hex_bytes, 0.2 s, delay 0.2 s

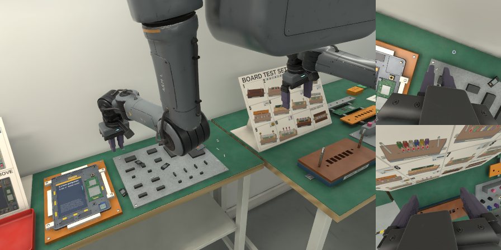R 393 413 881, 18 98 10, 89 -21 42, 94. L -302 528 793, -17 96 22, 81 0 59, 20. Base. Camera 587, -3 49 87, 100 6 0

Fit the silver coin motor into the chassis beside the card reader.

80080080080080080000088B88B8CE7FC8087FCC98800800800
